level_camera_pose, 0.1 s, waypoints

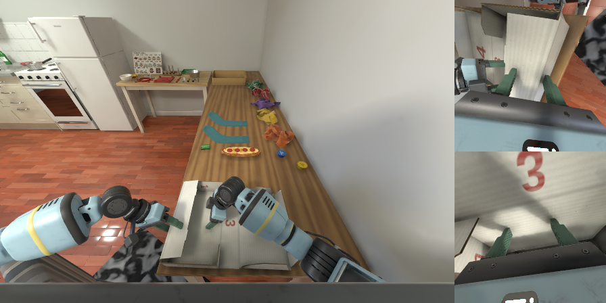R -72 621 303, -41 91 2, -4 0 -100, 80. L -193 557 231, 55 83 1, -83 55 6, 55. Base. Head 0 41. Camera 638, 0 66 75, 100 0 0
R482655326459591502496500400080 L452639308555583501417555506055 B500500500 E500500

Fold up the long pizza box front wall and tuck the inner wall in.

R482659326460592502496500400080 L453641308532595502405532506055 E500501
